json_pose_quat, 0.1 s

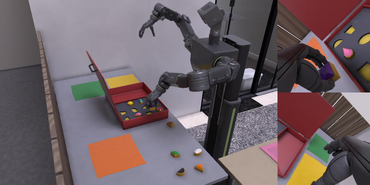R 353 -380 438, 0 0 -100, 100 0 0, 81, tips 13 -10 103, 18 89 104, 3 89 105, -11 90 102, -24 88 86. L 473 80 146, 0 0 -100, -100 -5 0, 30, tips 12 -18 104, 20 -60 105, 6 -61 105, -8 -35 47, -18 -35 43. Base. Camera 861 1223 951, -22 -83 -51, -96 27 -2
{"right": {"position": [0.353, -0.380, 0.438], "rotation": [0.001, -0.707, -0.707, 0.001], "gripper": 0.081, "thumb": [0.013, -0.010, 0.103], "index": [0.018, 0.089, 0.104], "middle": [0.003, 0.089, 0.105], "ring": [-0.011, 0.090, 0.102], "little": [-0.024, 0.088, 0.086]}, "left": {"position": [0.473, 0.080, 0.146], "rotation": [0.002, 0.724, -0.689, 0.000], "gripper": 0.030, "thumb": [0.012, -0.018, 0.104], "index": [0.020, -0.060, 0.105], "middle": [0.006, -0.061, 0.105], "ring": [-0.008, -0.035, 0.047], "little": [-0.018, -0.035, 0.043]}, "base": [0.000, 0.000, 0.000]}

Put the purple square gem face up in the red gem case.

{"right": {"position": [0.353, -0.381, 0.437], "rotation": [0.001, -0.707, -0.707, 0.000]}, "left": {"position": [0.467, 0.029, 0.112], "rotation": [-0.003, 0.740, -0.673, -0.001], "gripper": 0.015, "thumb": [0.013, -0.032, 0.102], "index": [0.019, -0.053, 0.104], "middle": [0.005, -0.053, 0.103]}}
